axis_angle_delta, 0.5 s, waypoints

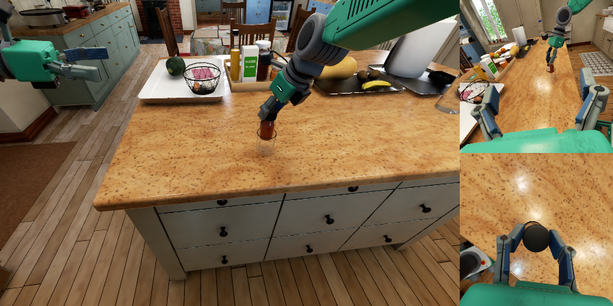R 611 61 139, 27 37 -89, 81 -59 1, 39. L 446 388 290, 58 -80 -13, -81 -59 1, 116. Camera 123 29 423, 71 21 -68, 29 -96 0

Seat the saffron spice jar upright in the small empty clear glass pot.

right position: -0.1 0.0 -4.0; rotation: 0.39 0.11 -0.91 0.5; gripper: 2.8
left position: 0.0 0.1 0.0; rotation: 0.49 -0.87 -0.03 0.1
